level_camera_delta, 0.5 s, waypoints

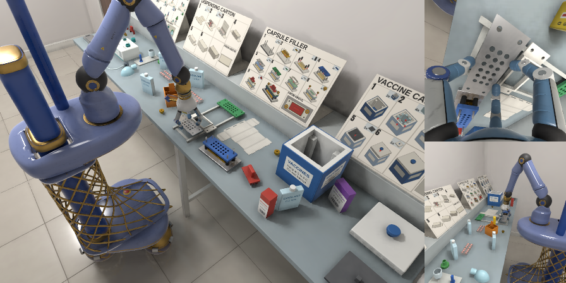R -103 848 1012, 8 100 5, 77 -10 63, 63, tips 0 -47 147, 30 20 147, -30 20 147. Base. Camera 906, 0 69 72, 100 0 0

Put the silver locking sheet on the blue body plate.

R547412471503498474485t500513498i496491498m504492498 B500500500
